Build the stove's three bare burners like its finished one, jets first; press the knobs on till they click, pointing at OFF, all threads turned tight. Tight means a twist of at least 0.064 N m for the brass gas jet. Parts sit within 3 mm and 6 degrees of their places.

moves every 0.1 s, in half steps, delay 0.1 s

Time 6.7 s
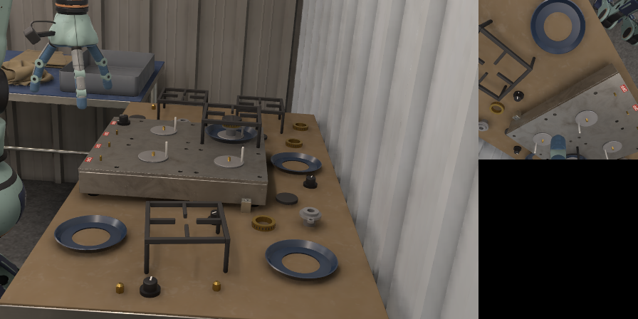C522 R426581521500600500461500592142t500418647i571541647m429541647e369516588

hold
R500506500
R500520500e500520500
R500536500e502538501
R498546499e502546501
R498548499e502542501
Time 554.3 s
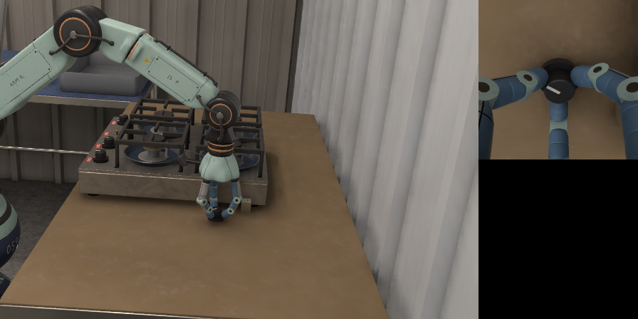C522 R498657555500600500570500571024t500481646i518511647m483510647e419559564

R486398513500504500500
R473396528500508500500t500513494i483490491m519488489
R452394553500514500500t500515493i481489489m521487488
R430398575499520502500t500516492i479488488m522486486
R415412590499524502500
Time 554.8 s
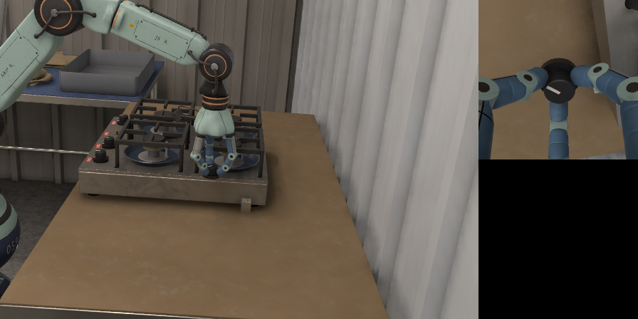C522 R492630562501600500575499567024t500481646i518511647m483510647e407547567

R412432595500524500500
R408462598502526501500
R408488598501526503500
R410498599501526503500
R410500599502526501500
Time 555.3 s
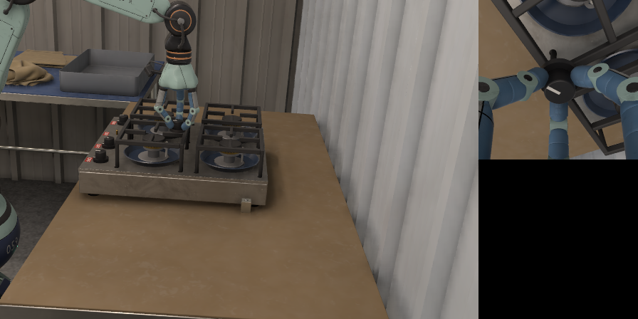C522 R468615588501600499588499547023t500482646i518511647m483510647e384534573

R407502599502526501500
R408502598502526501500
R410502599502526501500
R410502599502526501500
R411508597503524502500
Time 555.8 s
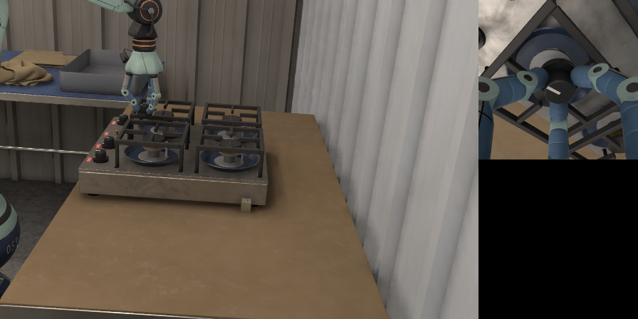C522 R444615615502600498597498524023t500482646i518511647m483510647e371530572

R413518593503524502500
R428542579502520501500
R446564559501516503500
R469572535503510504500
R487568515
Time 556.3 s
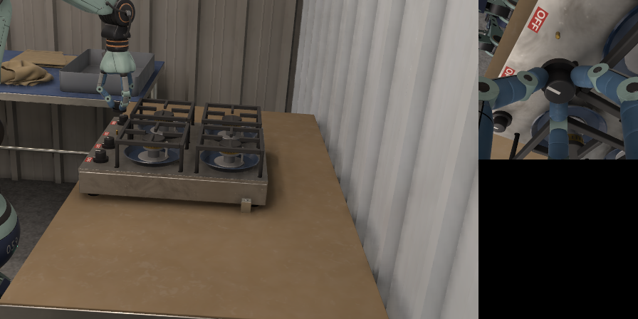C522 R423623637502600498600498504023t500482646i518511647m483510647e371530575

R495548504
R500526500
R500510500t500514494i483490490m520488488
R500504500t500511495i486491492m517490490
hold
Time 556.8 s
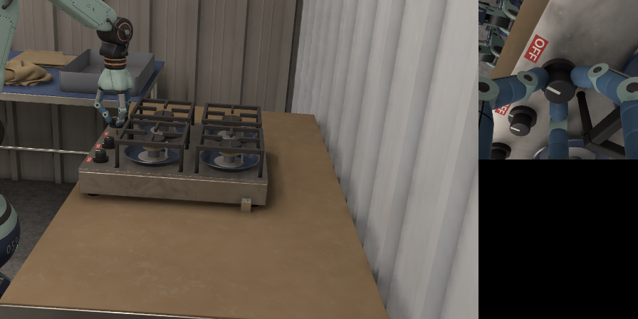C522 R422634639501600499600499503023t500482646i518511647m483510647e374531578

hold
Rm517490491
R499504502498498495500
R498508503498494492500
R498510503497492494500
R499512502498494495500
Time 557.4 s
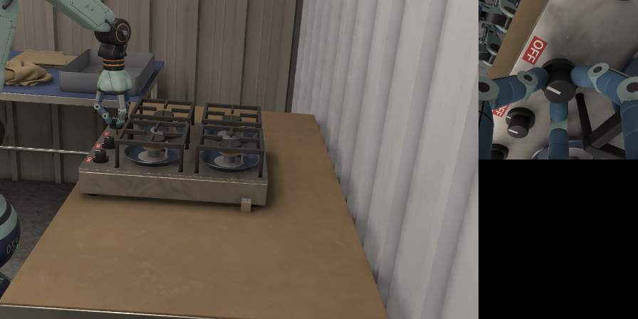C522 R422635640504600498600496505024t500482646i518511647m483510647e374531578

R502512501
R500510500
R500510500498500499500
R500510500
R500510500
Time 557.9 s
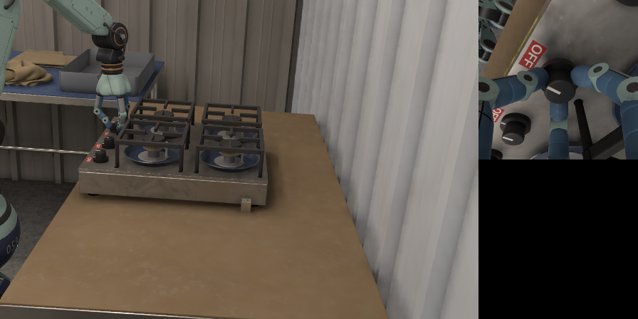C522 R422638640507600497599494508024t500482646i519511647m483510647e375532580

R500510500
R500510500
R500510500
R500514500t500512495i484491492m518489490
R500516500t500513494i482489490m520488488
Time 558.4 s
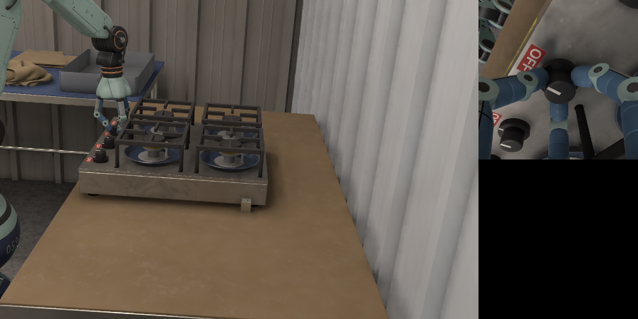C522 R422640640507600497599493508024t500482646i518511646m483511648e376532581

R500518500t500515493i480488489m522486487
Rm523486486
R502500501500500500500t500515493i480487488
hold
hold
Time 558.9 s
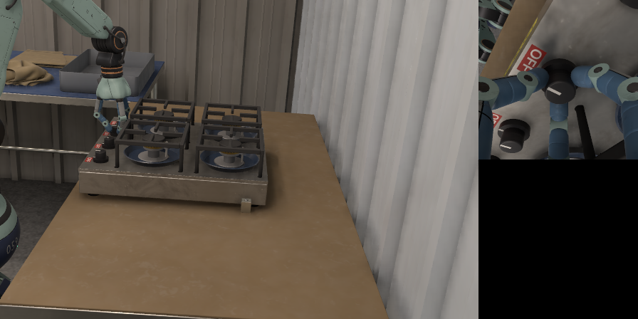C522 R422641640507600497599493508023t500482646i518511646m483510648e376532580

hold
hold
hold
R499500502500500500500
R499498502
hold
hold
hold
R500500500
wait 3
Rt500515493i481488489m521487487
Rt500507497i488493494m513492492
Rt500497499i499499498m501499497
Rt500492501i504502500m495502499
Rt500492501i505502500m494503499
Rm494503500
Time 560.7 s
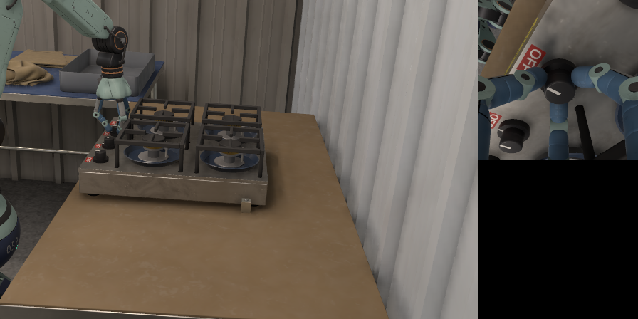C522 R422641640507600498599494508027t500478645i519512646m482511646e376532580

Rt500498500m497501500
Ri500500501
Rt500501500
Ri499500500m501500500
hold
R500494500
R500480500
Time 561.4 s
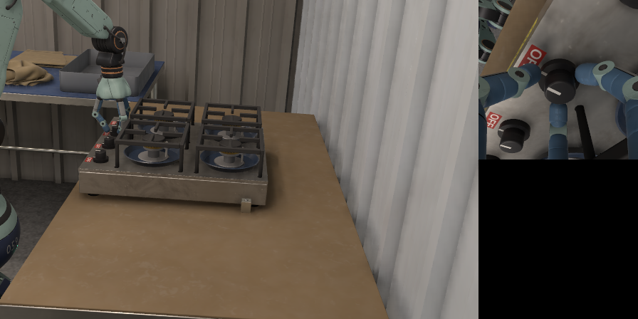C522 R422641640507600497599493508035t500474646i522513647m478513646e376532580

R500456500
R500424500
R500400500
R500392500
R500404500
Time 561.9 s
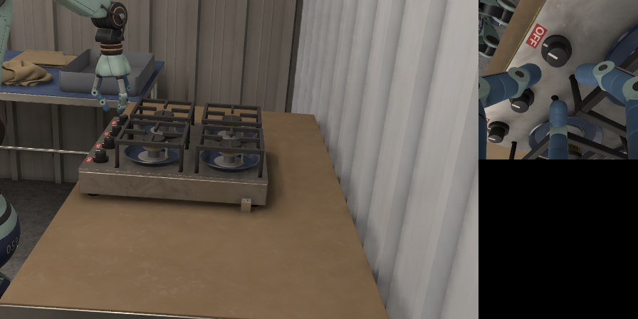C522 R422625640507600498599493508035t500474646i522513647m478513646e371530575

R500434500
R500464500
hold
R500498500
R500500500
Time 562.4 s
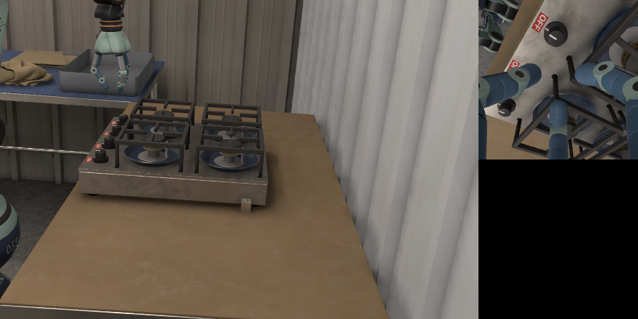C522 R422609640507600498599493508035t500474646i522513647m478513646e368530571

hold
hold
hold
hold
hold
